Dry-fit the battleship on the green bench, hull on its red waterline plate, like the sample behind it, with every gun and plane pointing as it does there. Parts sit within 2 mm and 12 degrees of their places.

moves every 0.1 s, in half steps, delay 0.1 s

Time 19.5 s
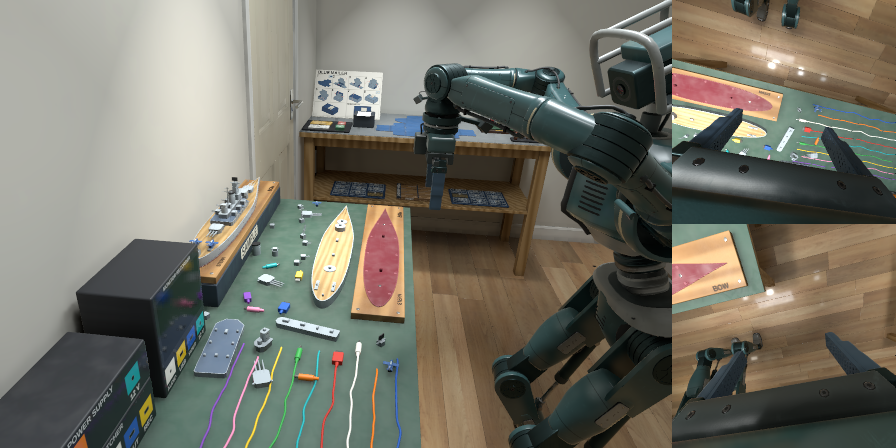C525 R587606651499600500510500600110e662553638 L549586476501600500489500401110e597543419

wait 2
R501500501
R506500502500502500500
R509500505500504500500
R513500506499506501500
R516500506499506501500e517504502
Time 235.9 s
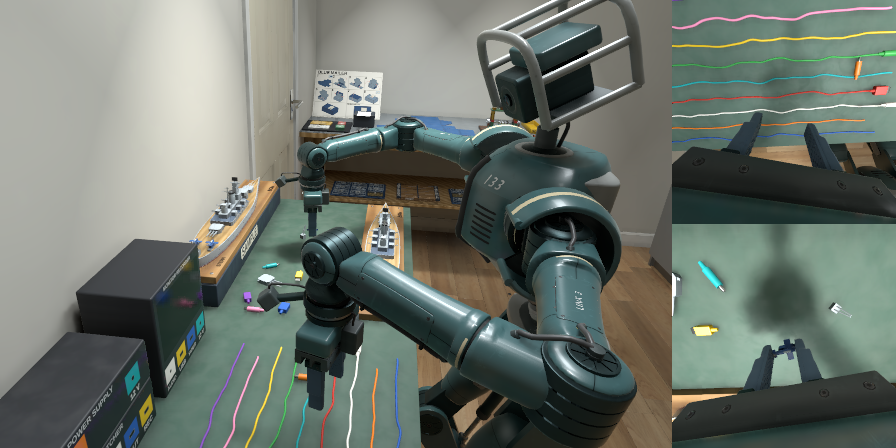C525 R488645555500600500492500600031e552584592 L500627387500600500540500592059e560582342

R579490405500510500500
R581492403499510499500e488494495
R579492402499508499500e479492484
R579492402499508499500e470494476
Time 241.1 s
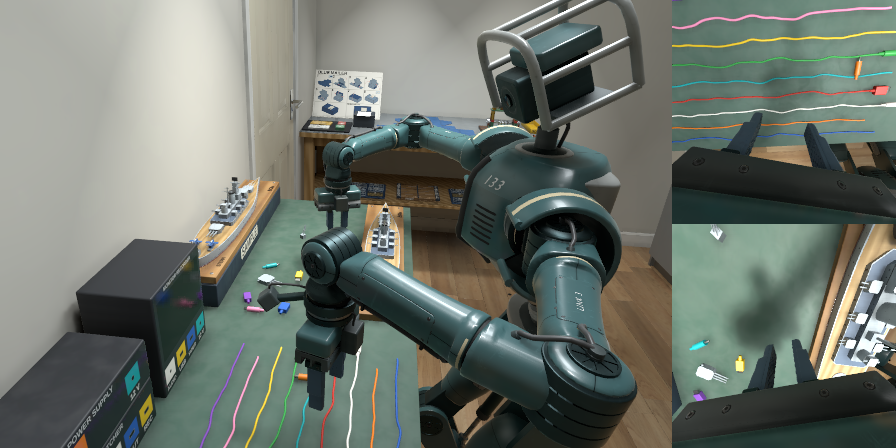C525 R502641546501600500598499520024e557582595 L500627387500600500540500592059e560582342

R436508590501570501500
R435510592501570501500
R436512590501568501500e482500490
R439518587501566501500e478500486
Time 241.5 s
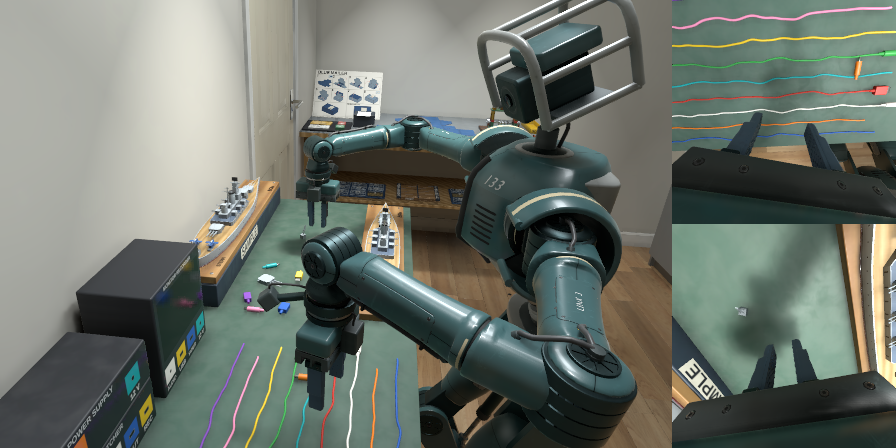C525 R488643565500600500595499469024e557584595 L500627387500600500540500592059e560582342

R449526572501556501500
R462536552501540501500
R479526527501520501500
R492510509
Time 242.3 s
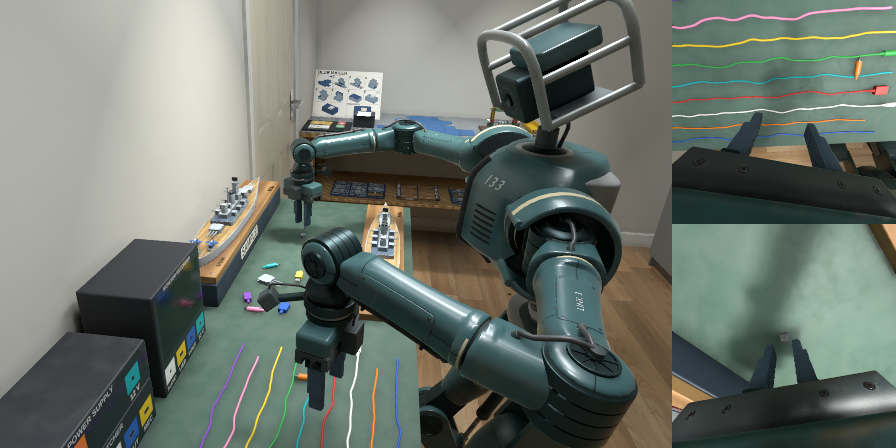C525 R479649580500600500577500437024e552586592 L500627387500600500540500592059e560582342

hold
R501512499500502500500
R501528499
R500542500500504500500
R500546500
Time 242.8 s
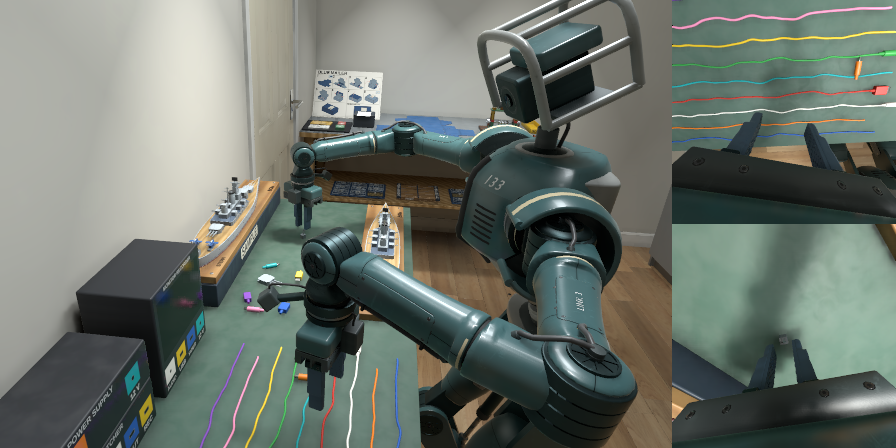C525 R479653579500600500577500436024e552587592 L500627387500600500540500592059e560582342

R500540500500502500500
R500528500
R500514500
hold
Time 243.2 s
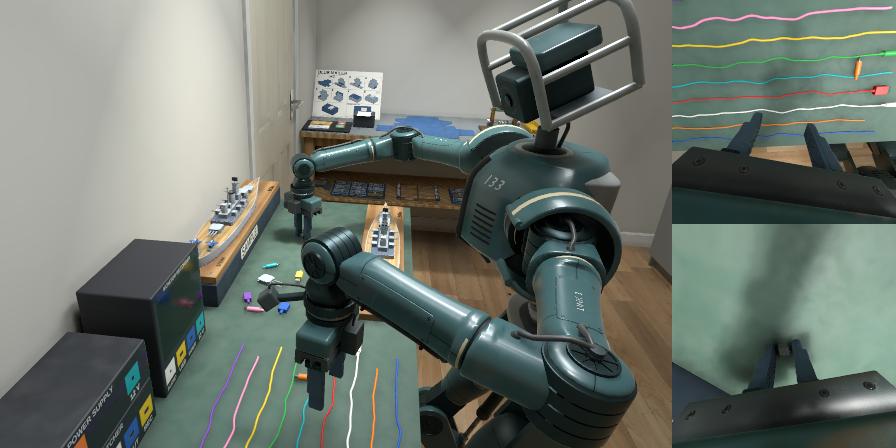C525 R479660580500600500576500435024e551590591 L500627387500600500540500592059e560582342

hold
R500500500500500500486
hold
hold
R500500500500500500497
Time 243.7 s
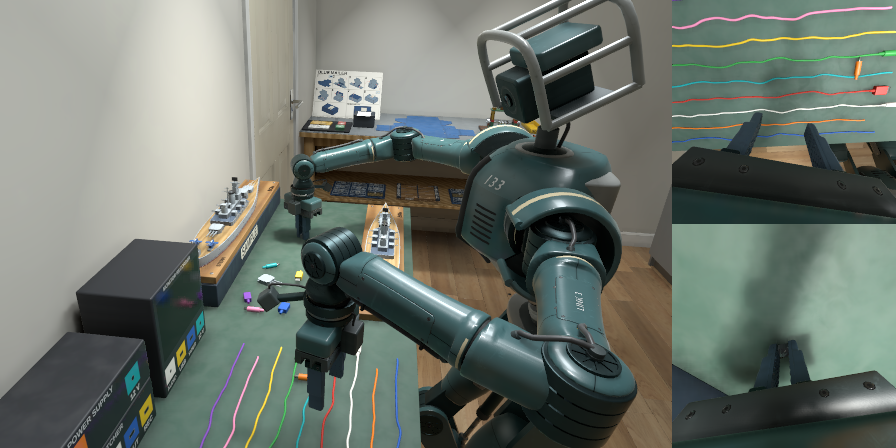C525 R479660580500600500576500435012e551591591 L500627387500600500540500592059e560582342

hold
R500500500500500500497
R500500500500500500497
R500500500500500500497
R500500500500500500497
R500500500500500500497
R500500500500500500497
R500500500500500500497
R500500500500500500497
R500500500500500500497
R501496499500498500497
R505474491500490500497
R509452481500478500497
R518452465500458500497e512474511
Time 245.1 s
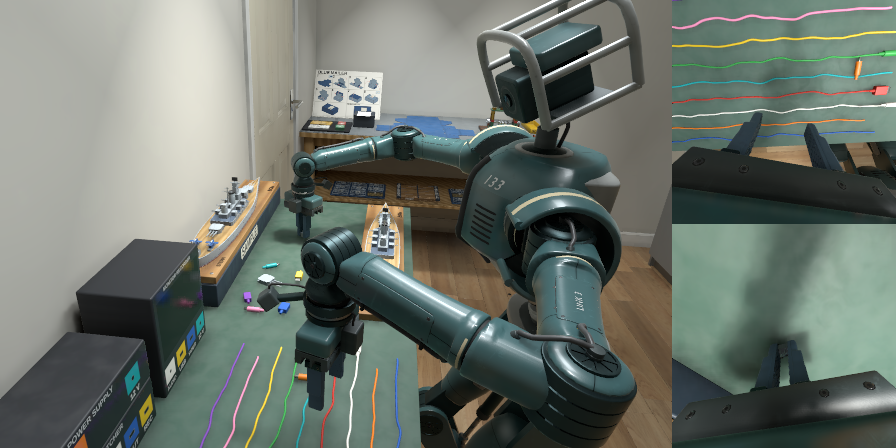C525 R479657578500600500579500439012e552590591 L500627387500600500540500592059e560582342

R527466452500440500497
R533480444500432500497
R532488443499432499497
R532492443499432499505
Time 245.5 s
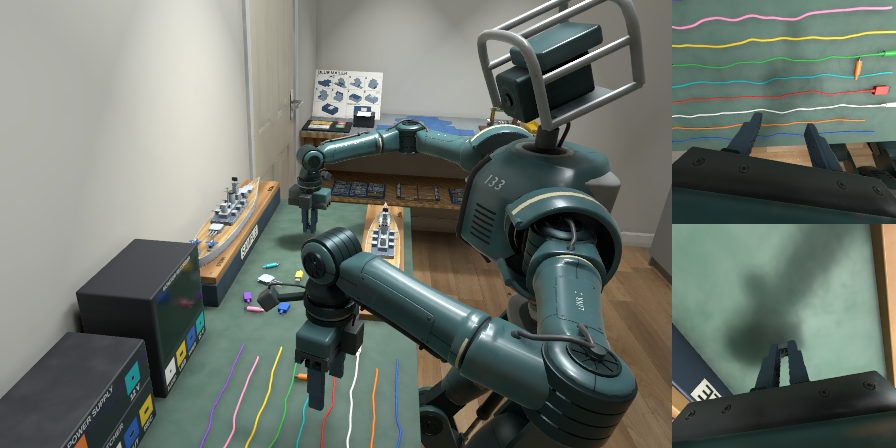C525 R485650568500600500597500476012e554586594 L500627387500600500540500592059e560582342

R532494443499432499500
R532494443499432499500e501494501
R532492443499432499500e500492500
R532492443500430500500e496490499
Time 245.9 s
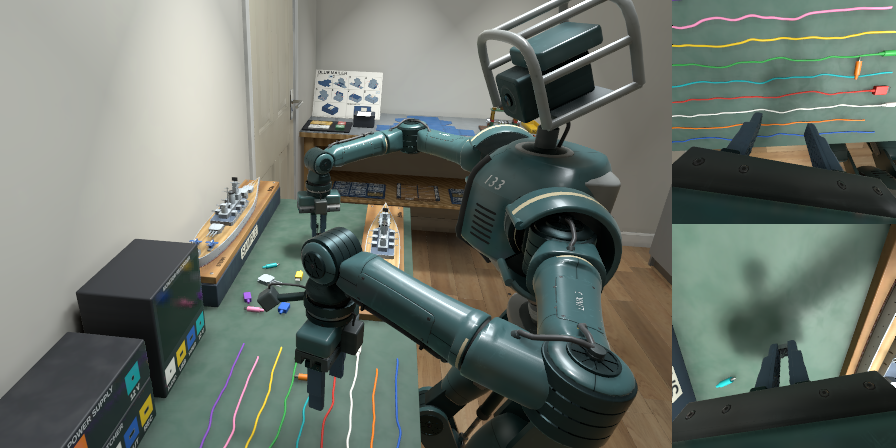C525 R491649556500600500597500525012e556586594 L500627387500600500540500592059e560582342

R531492444500430500500
R531494444499432499500
R532490443499432499500
R533494444499432499500
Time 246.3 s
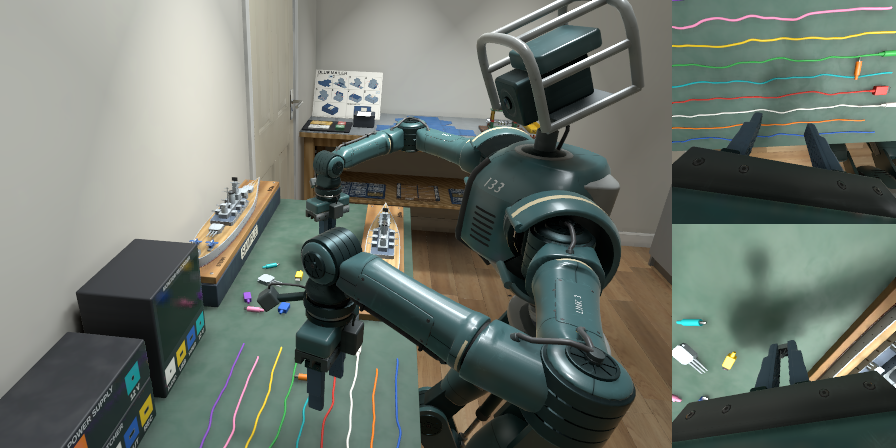C525 R498647544500600500572500569012e554584594 L500626387500600500540500592059e560583342

R532494443500432500500
R532494443500432500500
R532492443499432499500
R531492444499432499500e479490484
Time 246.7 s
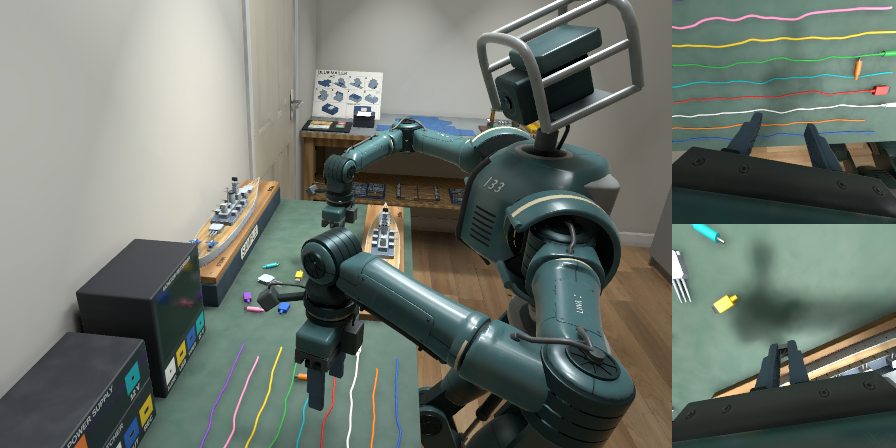C525 R505646533500600500531500595012e551585591 L500627387500600500540500592059e560583342

R531492444499432499500
R531492444500432500500
R532494443500432500500
R532494443500432500500
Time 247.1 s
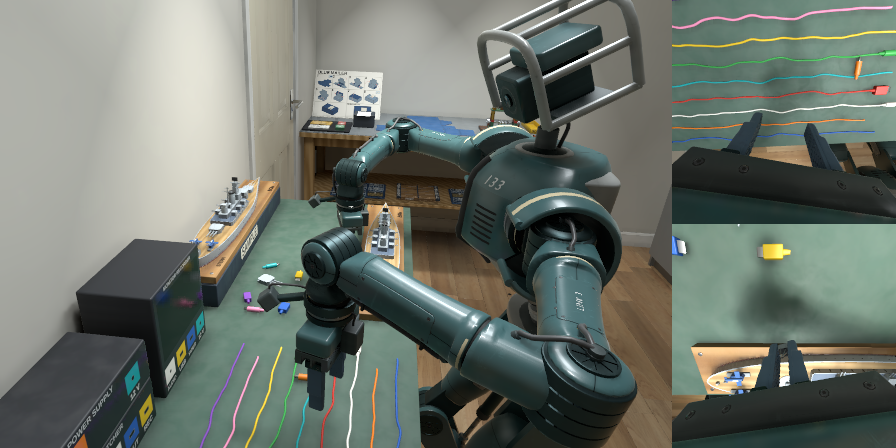C525 R511644521500600500482500598012e547583588 L500627387500600500540500592059e560582342

R532492443499432499500
R531492444499432499500
R531492444499432499500e468494464
R532494443500432500500e466490457
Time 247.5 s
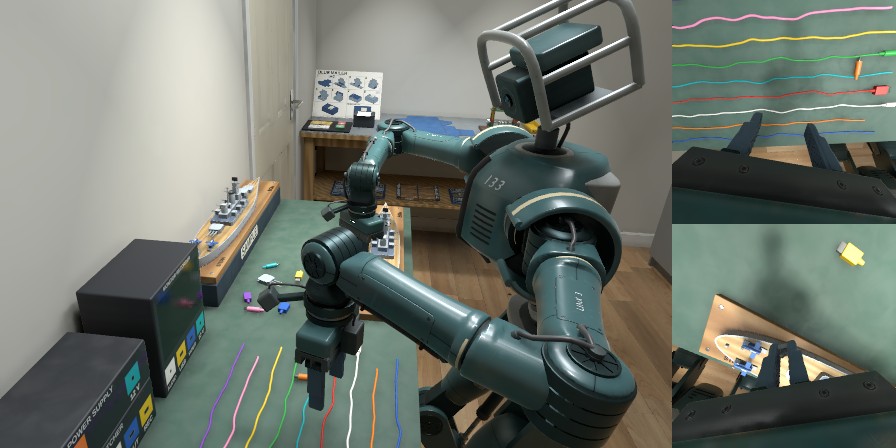C525 R518642509500600500437500578012e540583581 L500627387500600500540500592059e560582342

R532494443500432500500e466492454
R532494443499430499500e469496457
R529496446497432500500
R527504452499442501500
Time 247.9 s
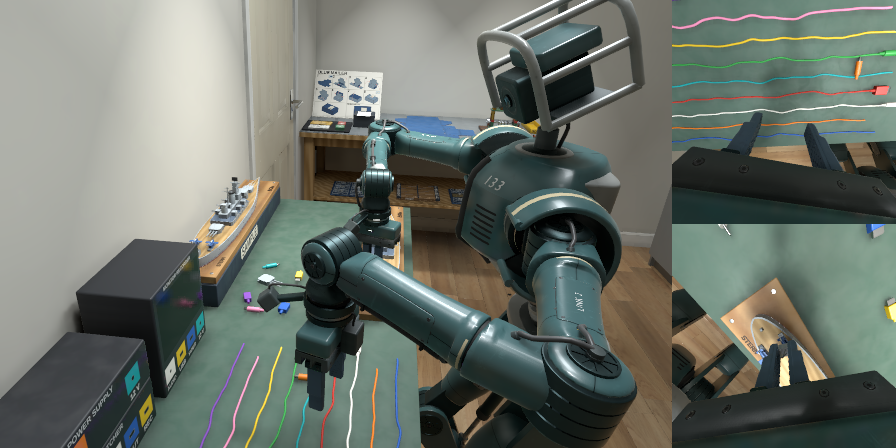C525 R524641497501600500407501538012e533582572 L500627387500600500540500592059e560583342

R522514460500452500500
R513524477500472500500
R504528493
R500518500
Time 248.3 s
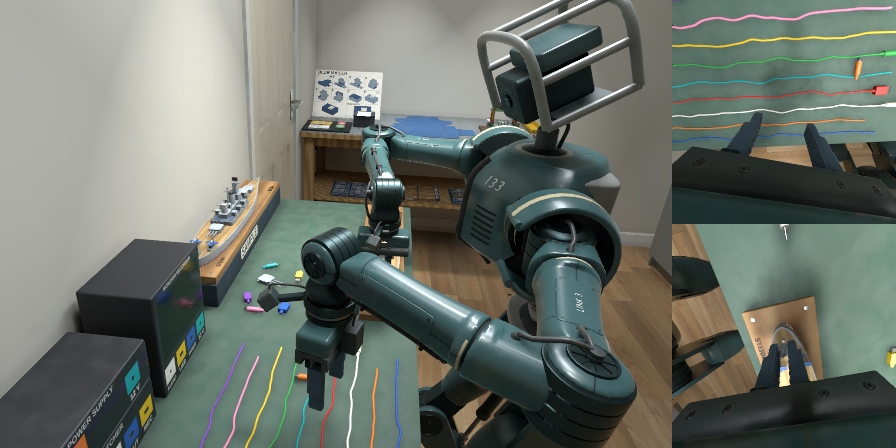C525 R528645490500600500401500510012e529583565 L500627386500600500540500592059e560583342

R499506501500500500500
hold
R500500500
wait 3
R500498503504500498500
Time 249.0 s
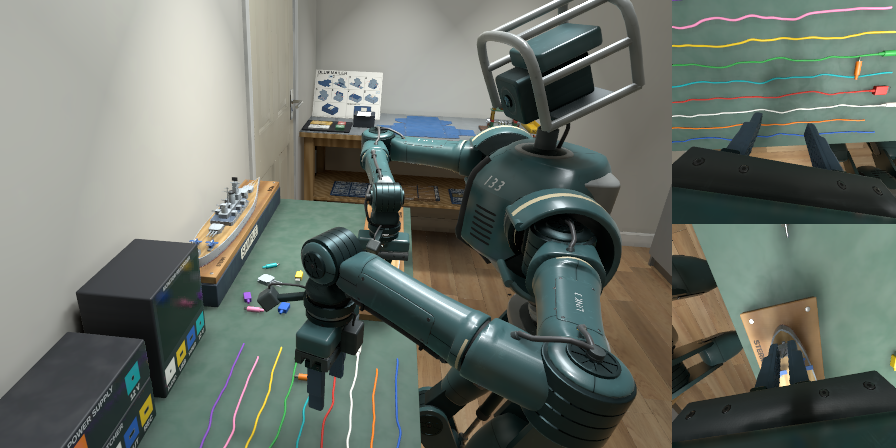C525 R528646490500600500401500510012e529585565 L500627387500600500540500592059e560583342

R502496504508500497500
R502496507510500498500
R502498507510500498500
R502500507508500497500
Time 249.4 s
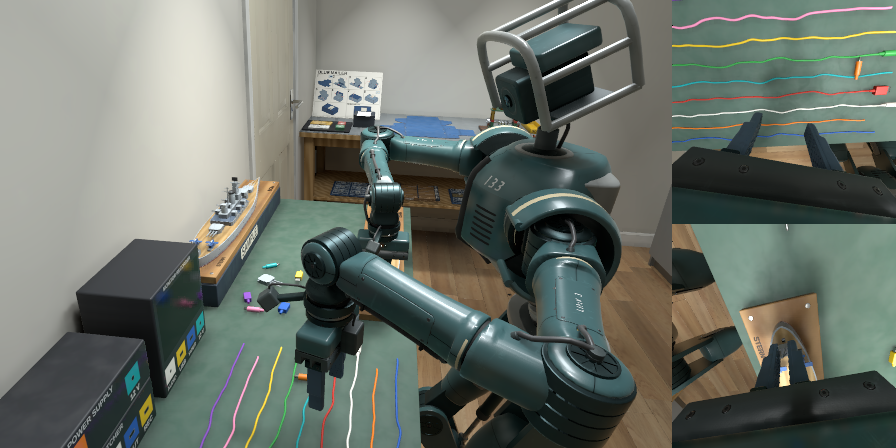C525 R528646491501600505401501510012e528584563 L500627387500600500540500592059e560583342

R502500504508502497500
R502500504507502498500
R502500504507500498500
hold
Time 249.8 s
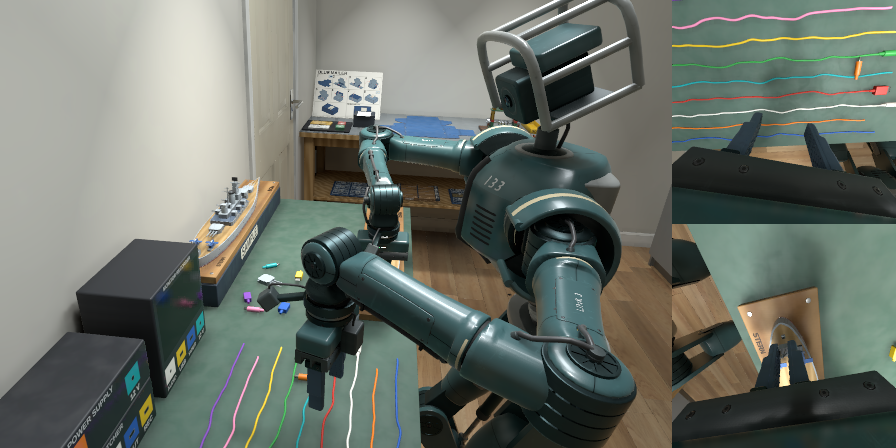C525 R529646492503599511401502511012e527583561 L500627387500600500540500592059e560583342

hold
R500504500
R500508500
R501512501
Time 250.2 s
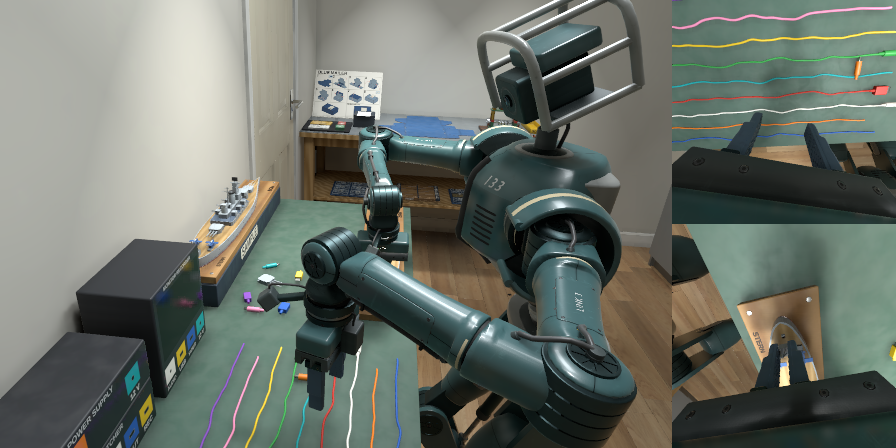C525 R529646492504599512401503511012e527583560 L500627387500600500540500592059e560583342

R500510500
R500508500
R500506500
hold
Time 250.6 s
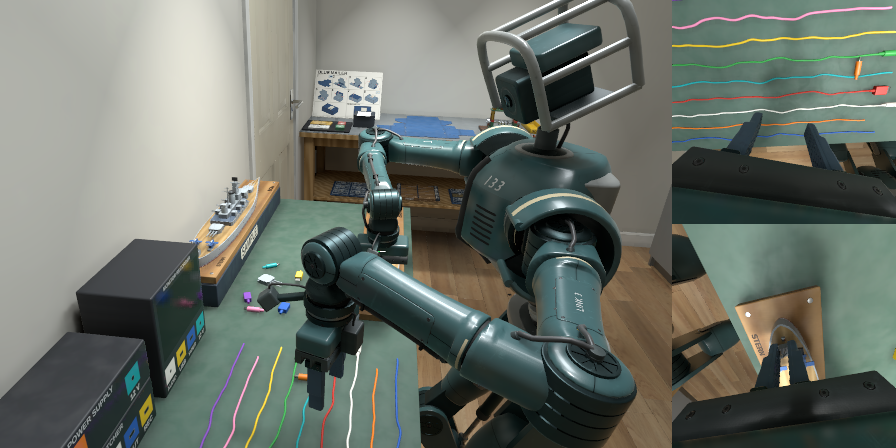C525 R529648492504599512401503511012e527584560 L500627387500600500540500592059e560583342

hold
hold
R500500500500500500510
R500500500500500500508
hold
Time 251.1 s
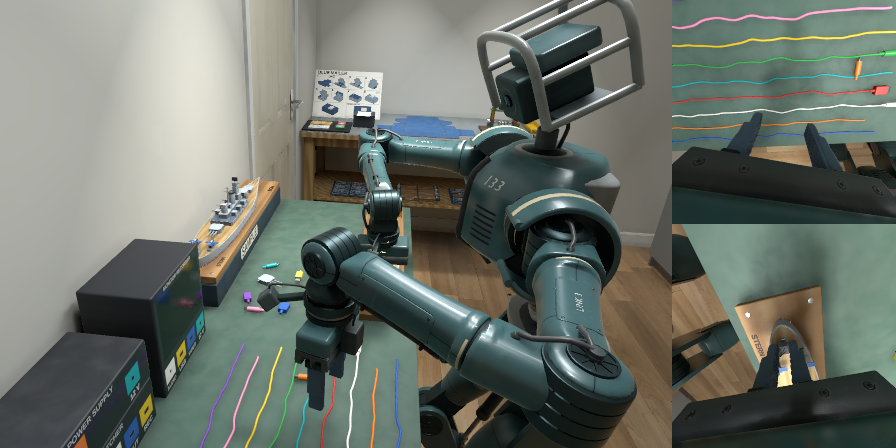C525 R529648492504599512401503511020e527585560 L500627387500600500540500592059e560583342

hold
hold
hold
hold
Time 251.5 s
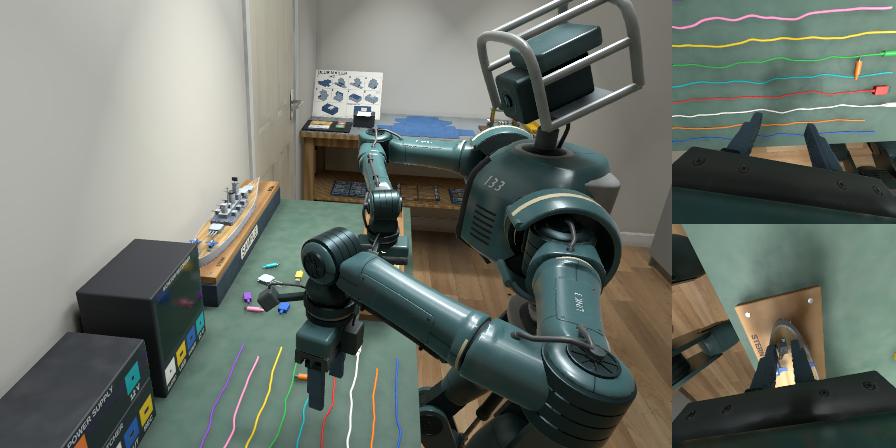C525 R529648492504599512401503511020e527585560 L500627387500600500540500592059e560583342

hold
R500472500
R493448502500498500500
R462448512499484501500
R428466524497466500522e511478523
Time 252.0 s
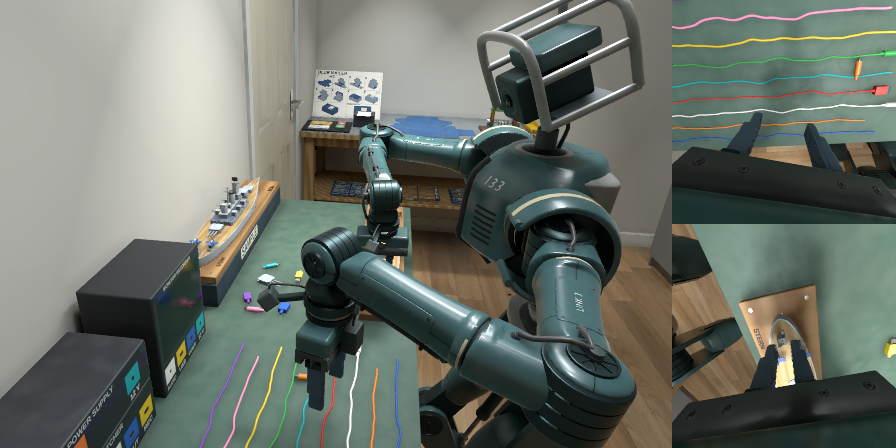C525 R528642493504599512400502509020e527582561 L500627387500600500540500592059e560583342

R404488533494454500500e514488529
R396506536494450500500
R395518538494448500500
R393522536494448500500
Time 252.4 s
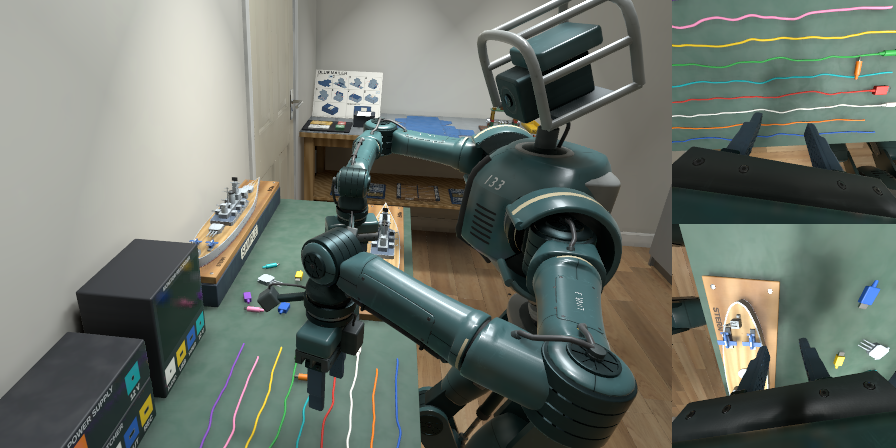C525 R508640500500600509403502477042e530580566 L500627387500600500540500592059e560582342

R394524535493448499500
R394524535494448498500
R394522535496448499500e492508485
R394524535494448500500
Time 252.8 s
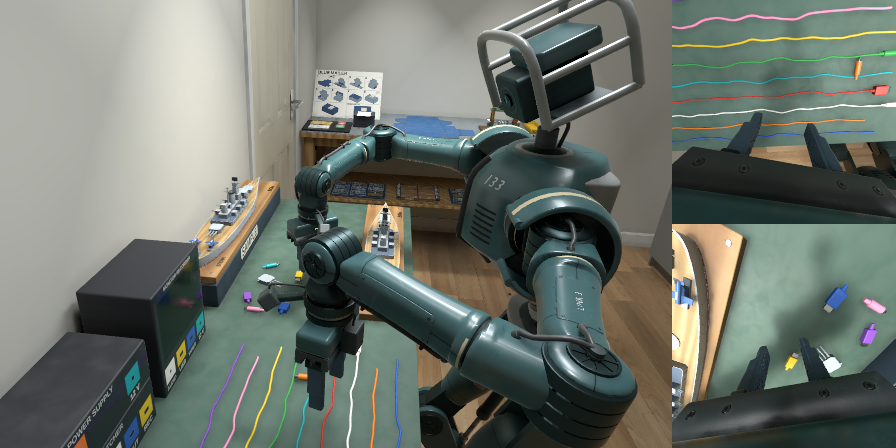C525 R486644507499600504418502443042e530583566 L500627387500600500540500592059e560582342

R396528533496448499500
R404534533496450499500
R423538523496460499500
R447538517497474500500
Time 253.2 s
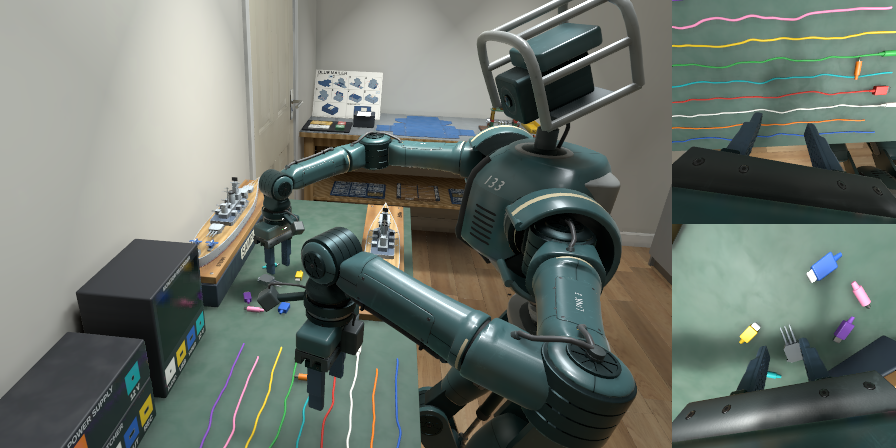C525 R466650515500600501443500418042e527587559 L500627387500600500540500592059e560583342

R472526507500486500500
hold
R500502497
R501502499
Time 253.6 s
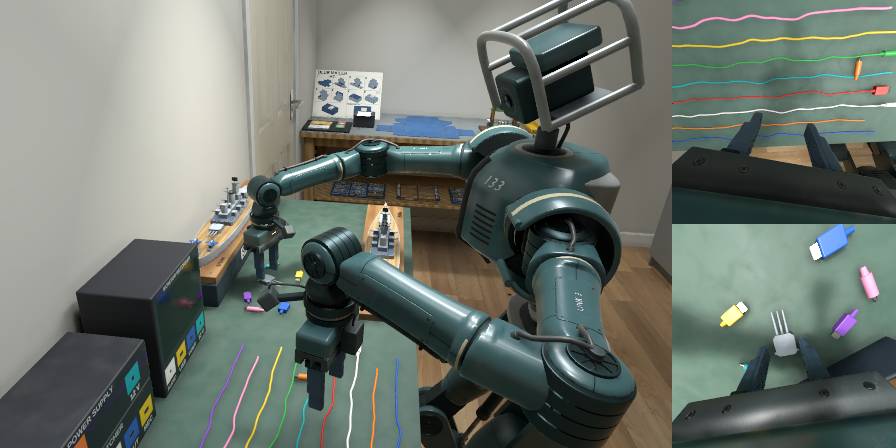C525 R461655516500600500450500413042e525590554 L500627387500600500540500592059e560583342

hold
hold
hold
R500512497
R499524499
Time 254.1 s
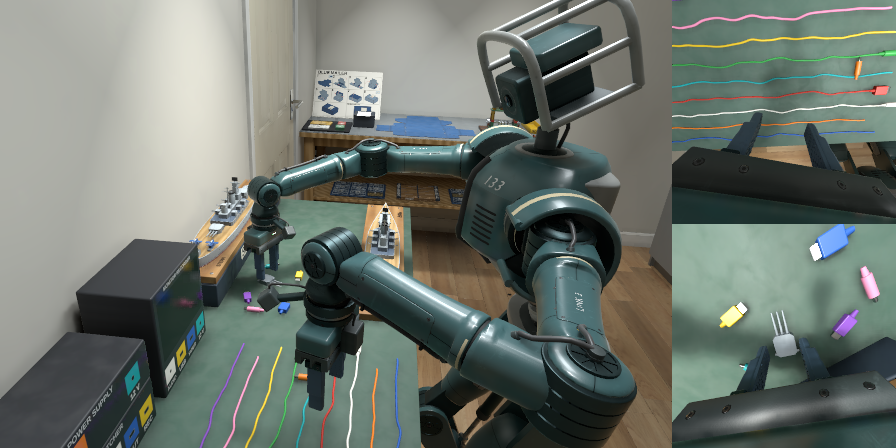C525 R461655516500600500450500413042e525590554 L500627387500600500540500592059e560583342

R499530499
R500524500
hold
R500504500
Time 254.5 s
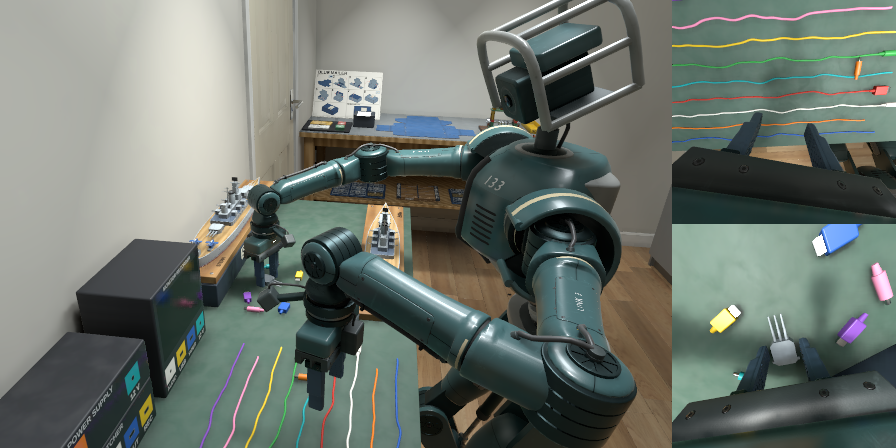C525 R461660516500600500450500413042e525593553 L500627387500600500540500592059e560583342

hold
R500500500500500500485
hold
hold
